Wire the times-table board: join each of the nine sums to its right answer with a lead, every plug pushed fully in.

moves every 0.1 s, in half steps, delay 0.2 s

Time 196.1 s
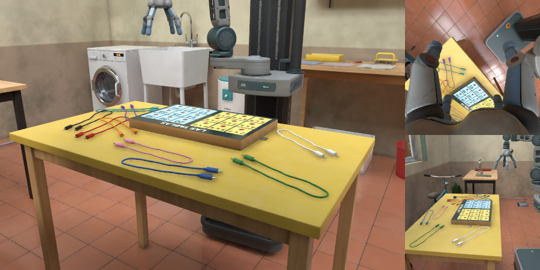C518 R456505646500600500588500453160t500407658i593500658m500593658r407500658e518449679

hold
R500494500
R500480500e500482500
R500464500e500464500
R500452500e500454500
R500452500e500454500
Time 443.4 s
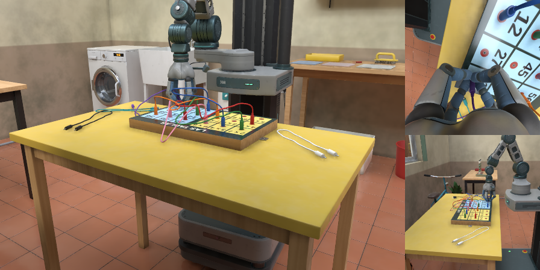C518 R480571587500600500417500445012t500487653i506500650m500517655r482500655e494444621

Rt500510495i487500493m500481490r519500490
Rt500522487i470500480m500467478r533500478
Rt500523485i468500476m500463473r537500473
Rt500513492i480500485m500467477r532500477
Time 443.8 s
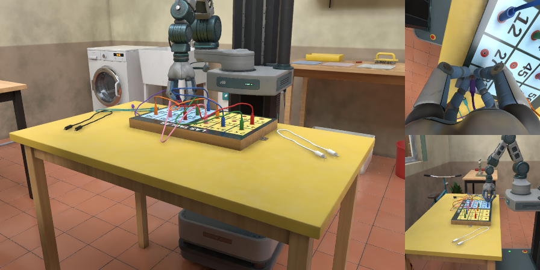C518 R480571587500600500417500445018t500482655i515500653m500519656r481500656e494444621

Rt500507496i490500493m500475484r525500484
R502498500t500501499i498500498m500483490r517500490
R502496500t500495503i506500503m500491496r508500496e507504508
Rt500490505i514500506m500501500r499500500e509504509
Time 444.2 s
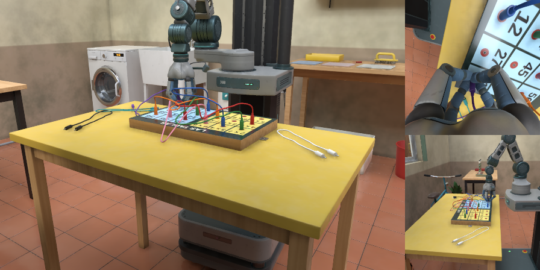C518 R480571587500600500417500445009t500489652i505500649m500517655r483500655e494444621

hold
Rt500501500i501500501m500491496r509500496
Rt500515492i480500488m500474485r525500485
Rt500525484i466500475m500462472r538500472
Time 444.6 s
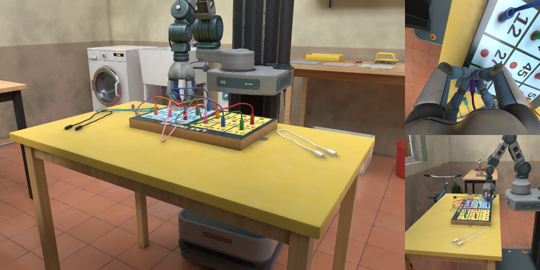C518 R480571587500600500417500445021t500480656i515500653m500520656r480500656e495444622

Rt500520487i472500479r536500473
Rt500512492i483500487m500469478r531500478
Rt500506497i491500494m500476485r524500485
R500500500t500500501i499500499m500484491r516500491
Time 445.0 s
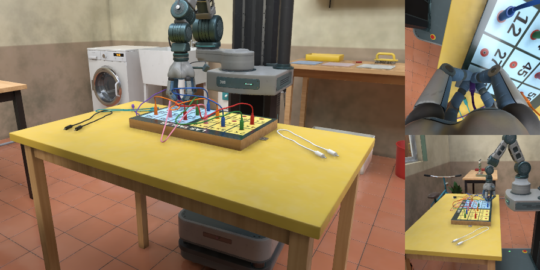C518 R480571587500600500417500445008t500489651i504500648m500516655r483500655e495444622

Rt500494503i507500504m500493497r507500497
Rt500490504i514500506m500501500r499500500
Ri513500506
Rt500504498i496500498m500486493r514500493
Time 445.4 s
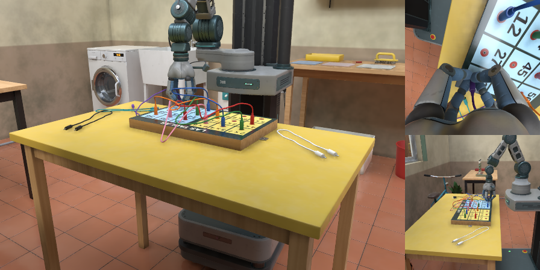C518 R480571587500600500417500445012t500486653i507500649m500517656r482500655e495444622

Rt500518490i476500485m500471482r529500482
Rt500525485i466500475m500463473r537500473
Rt500517489i475500481
Rt500510494i486500489m500471480r529500480
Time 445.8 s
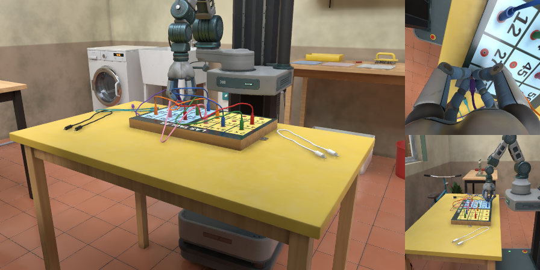C518 R480571587500600500417500445012t500486652i509500650m500517655r482500655e495444622

Rt500504498i494500496m500479487r522500487
Rt500498501i501500501m500487493r513500493
Rt500492504i509500505m500495498r505500498
Rt500490505i514500507m500501501r499500501
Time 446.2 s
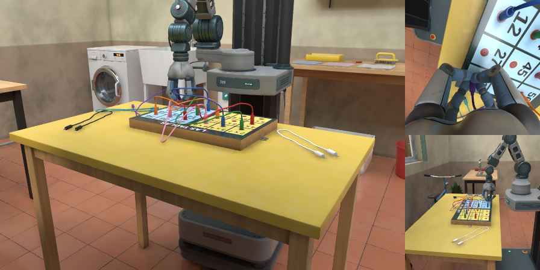C518 R480571587500600500417500445009t500488651i505500648m500517655r483500655e495444622

Ri512500505
Rt500506497i493500496m500484492r516500492
Rt500520489i474500483m500469480r531500480
Rt500525484i466500475m500463472r537500472
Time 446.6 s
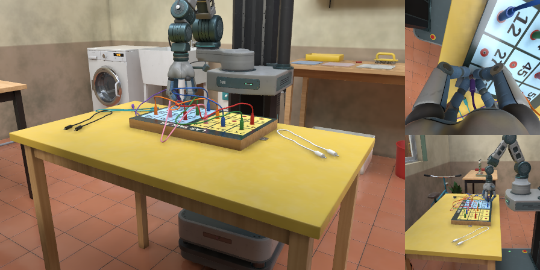C518 R480571587500600500417500445022t500479656i516500654m500519657r481500656e495444622

Rt500517489i476500482
Rt500509494i486500490m500471480r529500480
Rt500504498i494500496m500479487r521500487
Rt500498501i501500501m500487493r513500493
